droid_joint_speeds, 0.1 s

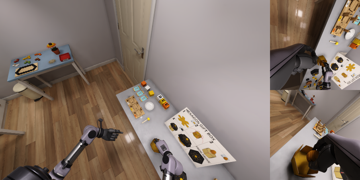R joints -26 -5 104 32 -51 -67, 290 -160 85, 13 0 -99, 66 74 9, 33, tips 14 21 125, 23 70 126, 5 69 125, -12 42 56, -28 40 51. L joints -34 21 122 69 -67 103, 257 151 233, 26 -97 0, 0 0 100, 0, tips 33 -78 95, 26 -110 121, 5 -40 64, -11 -37 59, -27 -36 55. Torso joints 728. Base. Camera 224 24 996, 49 18 -85, 35 -94 0

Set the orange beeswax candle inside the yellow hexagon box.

[0.18, 0.08, -0.53, 0.32, 0.26, -0.24, 0.81, 0.000, 0.000, 0.000, 0.000, 0.000, 0.000, 0.000, 0.000, 0.000, 0.000, 0.000, 0.000, 0.000, 0.000, 0.000, 0.00, 0.02, 0.00, 0.01, 0.01, 0.00, 1.00, 0.000, 0.000, 0.000, 0.000, 0.000, 0.000, 0.000, 0.000, 0.000, 0.000, 0.000, 0.000, 0.000, 0.000, 0.000, 0.000, 0.000, 0.000, 0.00]
